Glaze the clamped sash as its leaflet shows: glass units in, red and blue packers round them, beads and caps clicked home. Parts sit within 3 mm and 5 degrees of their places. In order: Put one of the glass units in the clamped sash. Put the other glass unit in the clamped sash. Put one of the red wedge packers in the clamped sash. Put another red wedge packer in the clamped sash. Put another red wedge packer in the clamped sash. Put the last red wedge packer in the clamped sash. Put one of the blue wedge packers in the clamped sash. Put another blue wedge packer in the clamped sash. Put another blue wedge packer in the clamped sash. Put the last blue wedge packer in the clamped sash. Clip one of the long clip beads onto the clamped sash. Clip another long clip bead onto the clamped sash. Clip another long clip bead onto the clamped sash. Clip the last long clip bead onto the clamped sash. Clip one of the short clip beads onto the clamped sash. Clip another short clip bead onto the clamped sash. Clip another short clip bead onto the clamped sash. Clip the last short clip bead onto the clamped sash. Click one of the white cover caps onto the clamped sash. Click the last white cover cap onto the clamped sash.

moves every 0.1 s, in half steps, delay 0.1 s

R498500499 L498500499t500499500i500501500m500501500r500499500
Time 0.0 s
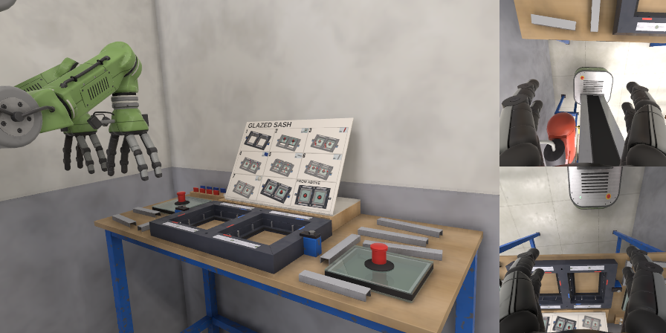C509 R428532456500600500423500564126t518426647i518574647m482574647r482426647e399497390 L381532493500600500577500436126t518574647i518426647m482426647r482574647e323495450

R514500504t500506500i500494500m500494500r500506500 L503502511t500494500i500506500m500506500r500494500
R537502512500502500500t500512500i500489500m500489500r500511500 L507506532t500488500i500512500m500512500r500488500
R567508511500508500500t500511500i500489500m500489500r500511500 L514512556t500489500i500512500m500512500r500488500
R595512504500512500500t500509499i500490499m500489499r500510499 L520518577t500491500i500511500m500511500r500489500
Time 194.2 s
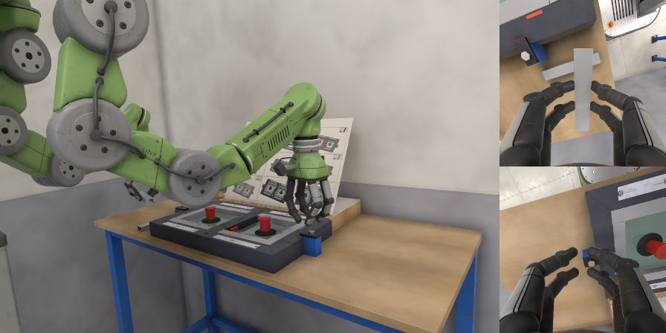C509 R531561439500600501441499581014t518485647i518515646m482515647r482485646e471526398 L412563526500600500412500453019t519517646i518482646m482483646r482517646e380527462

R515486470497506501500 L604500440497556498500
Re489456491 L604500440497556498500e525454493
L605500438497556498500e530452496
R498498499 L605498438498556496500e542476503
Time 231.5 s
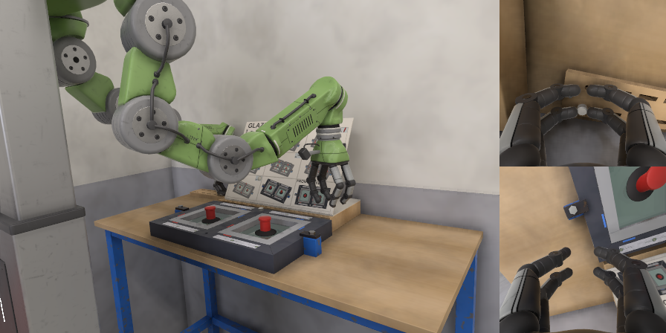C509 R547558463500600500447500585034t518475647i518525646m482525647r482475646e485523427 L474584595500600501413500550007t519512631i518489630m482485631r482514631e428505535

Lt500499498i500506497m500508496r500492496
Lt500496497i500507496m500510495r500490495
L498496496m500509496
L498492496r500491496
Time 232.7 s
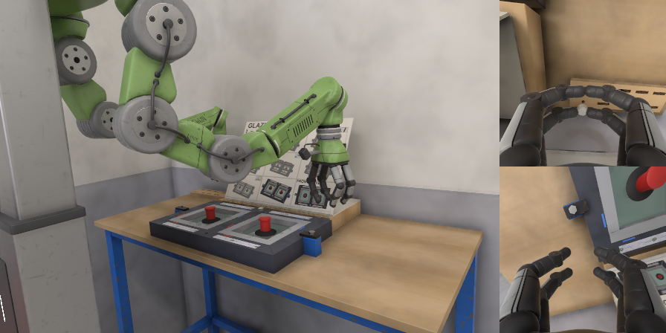C509 R548558463500600500447500585034t518475647i518525646m482525647r482475646e485523427 L468566586501600502422499563000t519509628i518496627m482486630r482513630e422510526

L433500387498560503500
L444502385496562502500
L464502379496562502500
L482502376498562503500
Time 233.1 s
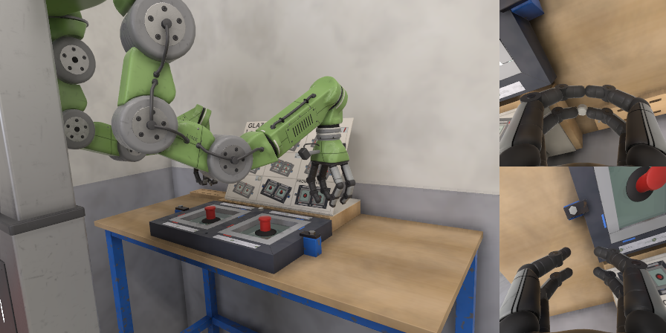C509 R547558463500600500447500585034t518475647i518525646m482525647r482475646e485523427 L455566562502600502457499590000t519509628i518496627m482486630r482513630e408519505

L500502373498562503500
L511502373498562503500
L518502374498560503500
L520502373496560502500
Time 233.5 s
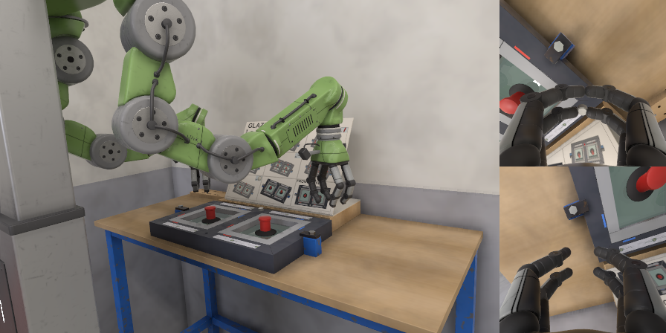C509 R548558463500600500447500585034t518475647i518525646m482525647r482475646e485523427 L456566536500600502500498600000t519509628i518496627m482486630r482513630e398521489

L519500372496562502500
L517500371497562501500
L516500373497562501500
L514502372497562501500e480490484
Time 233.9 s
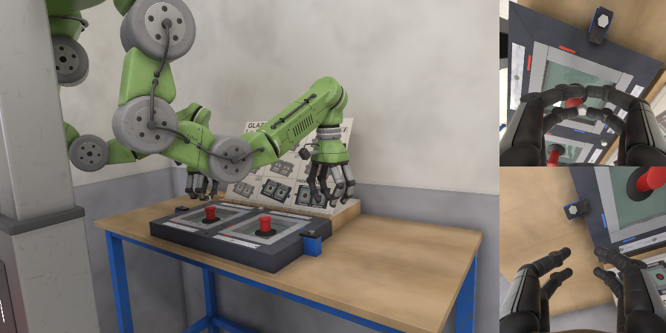C509 R548558463500600500447500585034t518475647i518525646m482525647r482475646e485523427 L461566509500600502544498590000t519509628i518496627m482486630r482513630e392521480

L511502373497562501500e485494489
L509504373497560501500e492502493
L507512384497552501500e499508495
L504522401497542501500e502506497
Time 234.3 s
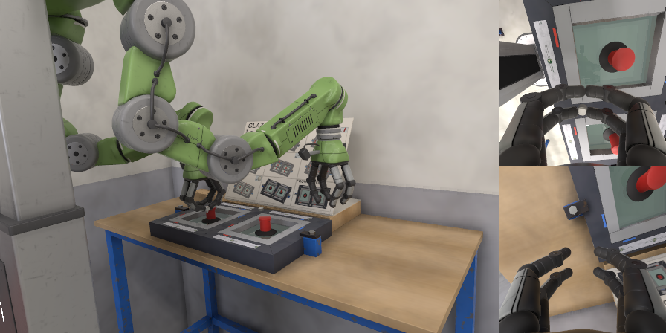C509 R548558463500600500447500585034t518475647i518525646m482525647r482475646e485523427 L464567482500600502578499563000t519509628i518496627m482486630r482513630e389520477

L502536437497524498500e499508497
L501540470497510498500e498514499
L499526490
L498510496
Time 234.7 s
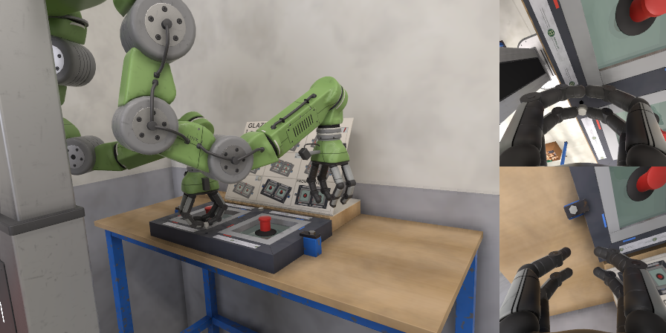C509 R548558463500600500447500585034t518475647i518525646m482525647r482475646e485523427 L465574471500600501587500550000t519509628i518496627m482486630r482513630e389521477

hold
hold
L498502499
L498506499
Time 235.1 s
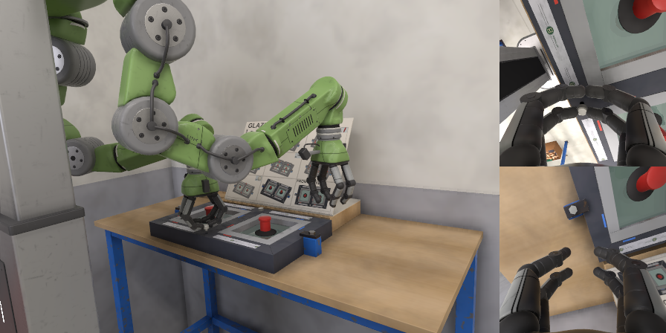C509 R548558463500600500447500585034t518475647i518525646m482525647r482475646e485523427 L465574471500600501587500550000t519509628i518496627m482486630r482513630e389522477

L498508499
L498508499
L498506499498500499500
L498504499
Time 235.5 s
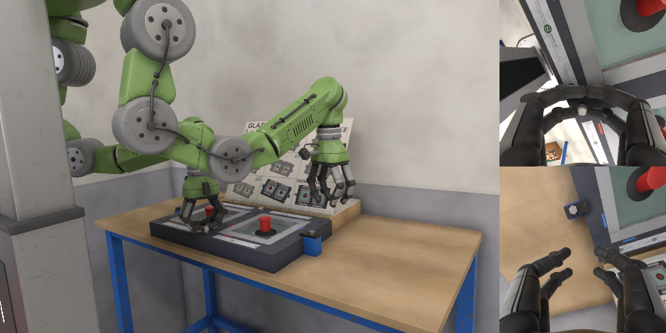C509 R548558463500600500447500585034t518475647i518525646m482525647r482475646e485523427 L465576471500600500587500550000t519509628i518496627m482486630r482513630e389523477

L498504499
L498506499
hold
hold
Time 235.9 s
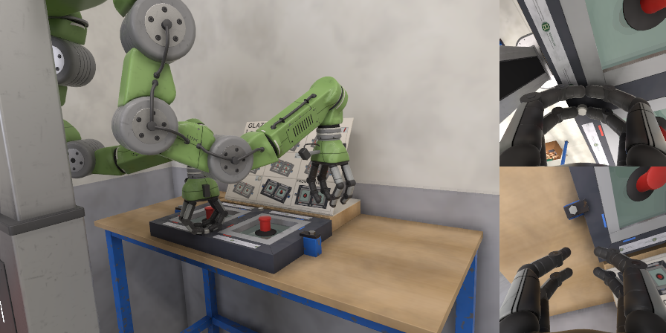C509 R548558463500600500447500585034t518475647i518525646m482525647r482475646e485523427 L465577470500600500587500550000t519509628i518496627m482486630r482513630e389524477

hold
Lt500501500i500499500m500508496r500492496
Lt500503502i500495502m500504498r500496498
Lt500505503i500490504m500499500r500501500
Lt500505502i500490503m500498500r500503500
Lm500498500
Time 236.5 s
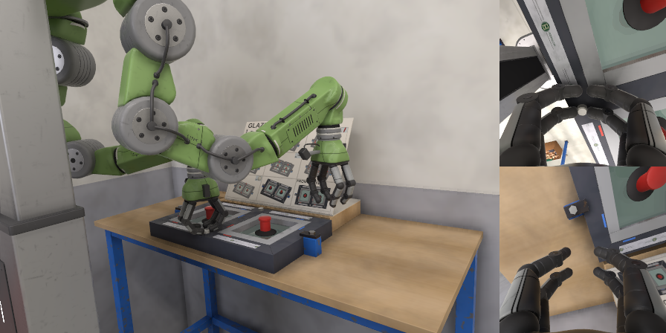C509 R548558463500600500447500585034t518475647i518525646m482525647r482475646e485523427 L465577470500600500587500550008t519513630i518489629m482485631r482514631e389524477

Lr500502500
hold
hold
L497494501
L497486501
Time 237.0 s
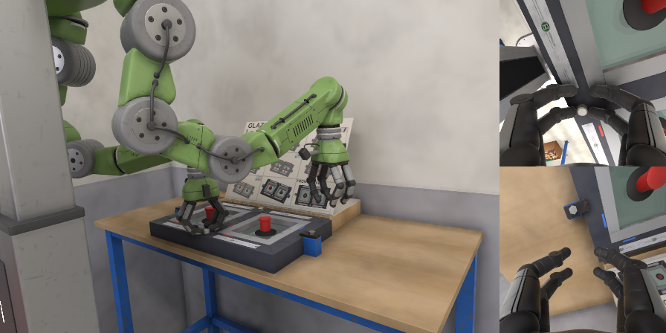C509 R548558463500600500447500585034t518475647i518525646m482525647r482475646e485523427 L465577471500600500587500550015t519516630i518485630m482484631r482517630e388524477

L497484501t500495500i500505500m500505500r500495500
L497488501
L497492501t500495500m500505500r500495500
Lt500497500i500505500m500505500r500495500
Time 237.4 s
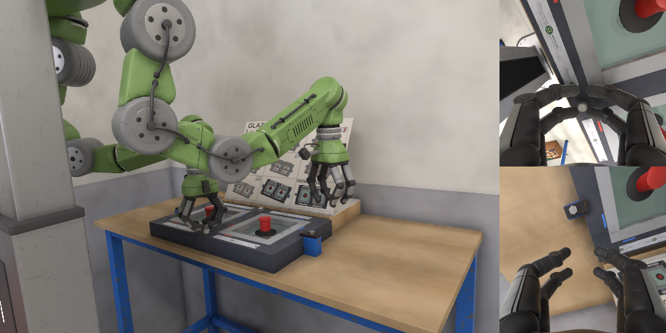C509 R548558463500600500447500585034t518475647i518525646m482525647r482475646e485523427 L465575471500600500587500550007t519511630i518488630m482488631r482513631e388523477

L497502498t500497500i500505500m500505500r500495500
L497504498t500497500i500505500m500505500r500495500
L498504499t500497500i500505500m500505500r500495500
L498506499t500496500i500503500r500496500
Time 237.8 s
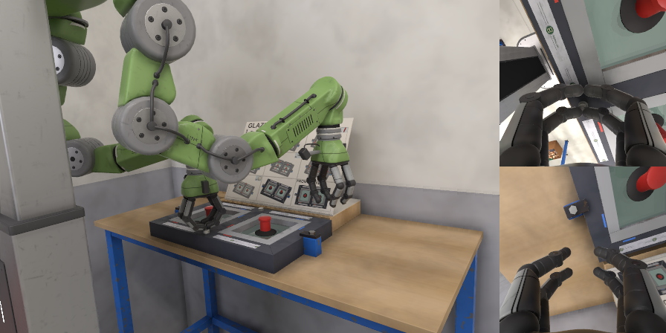C509 R548558463500600500447500585034t518475647i518525646m482525647r482475646e485523427 L465575471500600500587500550000t519508630i518493631m482493631r482508631e388523477

L498508499t500500499i500502499m500502499r500498499
L497512501t500498499i500504498m500504498r500496498
L497514501
L497516501i500504498
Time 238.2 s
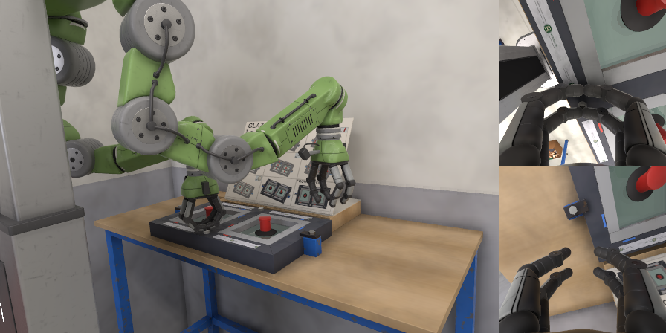C509 R547558463500600500447500585034t518475647i518525646m482525647r482475646e485523427 L465576471501600499587500550000t519507630i518494631m482494630r482506630e388523477

hold
L496514500
hold
Lr500497500
hold
L496508500t500499499i500503498m500503500
L496496500r500498500
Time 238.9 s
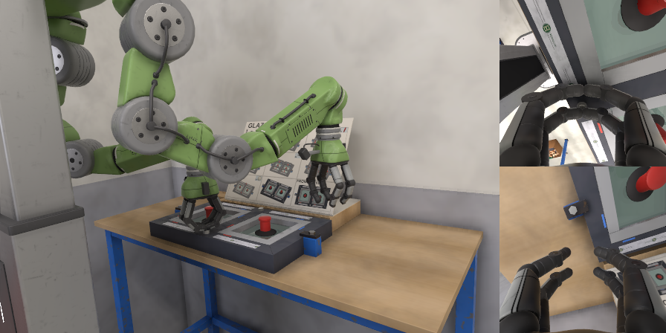C509 R547558463500600500447500585034t518475647i518525646m482525647r482475646e485523427 L465576471502600499587499550000t519507631i518495631m482494629r482506629e388524477

L496486500
L498476499
L489462507t500501500i500500499m500500501r500500501
L472450521t500512503i500487504m500487505r500513505
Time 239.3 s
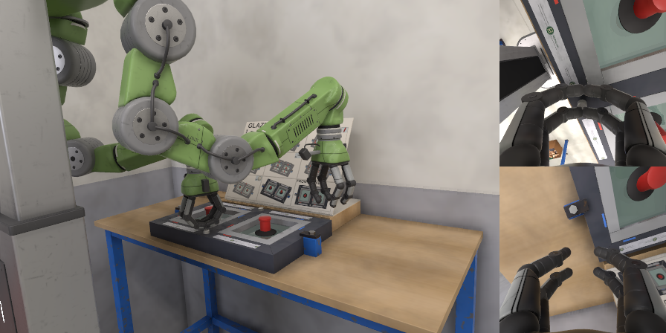C509 R548558463500600500447500585034t518475647i518525646m482525647r482475646e485523427 L465573471501600500587500550000t519507631i518495631m482494630r482506630e389522477

L458434533t500524508i500472508m500473508r500527508e471474502
L449420540t500528507i500469507m500469507r500530507e469476501
Re500502500 L451422541i500478504m500478504e473474498
L459436534501500503500
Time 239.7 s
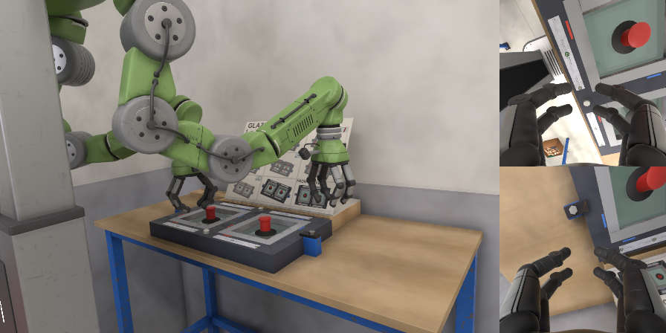C509 R548558463500600500447500585034t518475647i518525646m482525647r482475646e485523427 L457560477501600500587499550041t519529638i518472638m482472638r482528638e382518477

L474458522m500497500e489480498
Li500499500r500501500e500496500
L497496501
hold
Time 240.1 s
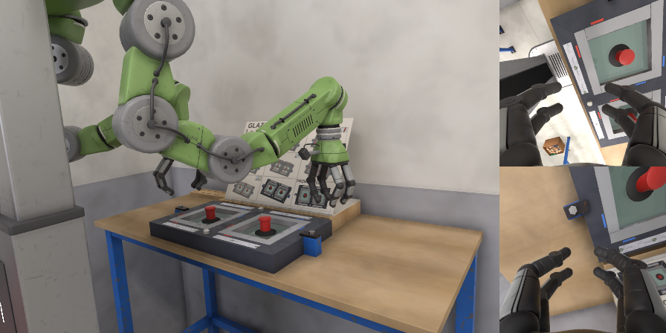C509 R547558463500600500447500585034t518475647i518525646m482525647r482475646e485523427 L451550482501600500587500550060t519538638i518462639m482462639r482538639e379514477

hold
hold
hold
hold
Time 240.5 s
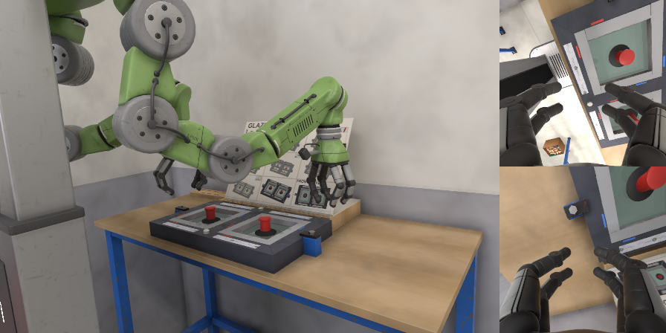C509 R548558463500600500447500585034t518475647i518525646m482525647r482475646e485523427 L451550482500600500587500550061t519538638i518462639m482462639r482538639e379514477

L497500501
hold
hold
hold
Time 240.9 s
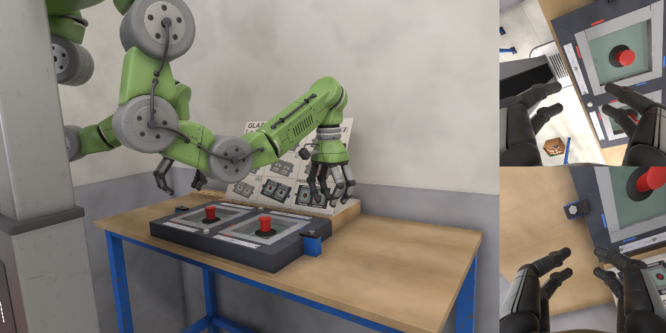C509 R548558463500600500447500585034t518475647i518525646m482525647r482475646e485523427 L451550482500600500587500550061t519538638i518462639m482462639r482538639e379514477

hold
hold
hold
hold
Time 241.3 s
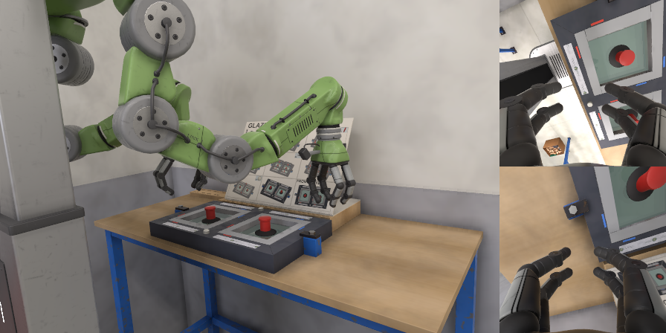C509 R548558463500600500447500585034t518475647i518525646m482525647r482475646e485523427 L451550482500600500587500550061t519538638i518462639m482462639r482538639e379514477

done
